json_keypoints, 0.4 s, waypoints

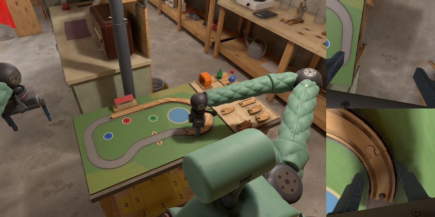R 560 -223 38, 0 0 -100, -96 27 0, 54. L 619 485 362, 0 0 -100, -1 100 0, 110. Base. Camera -121 265 965, 67 -29 -68, -41 -91 -2
{"right": {"points": [560.0, -223.3, 158.4, 595.9, -233.3, 38.5, 524.4, -213.7, 38.4]}, "left": {"points": [618.8, 485.1, 482.1, 618.0, 549.9, 362.0, 619.2, 419.9, 362.3]}, "base": [0.0, 0.0, 0.000]}

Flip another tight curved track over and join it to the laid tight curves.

{"right": {"points": [576.3, -279.9, 198.5, 612.5, -288.3, 78.5, 540.1, -272.4, 78.4]}, "left": {"points": [618.0, 485.0, 482.8, 617.3, 549.9, 362.7, 618.5, 419.9, 362.8]}}
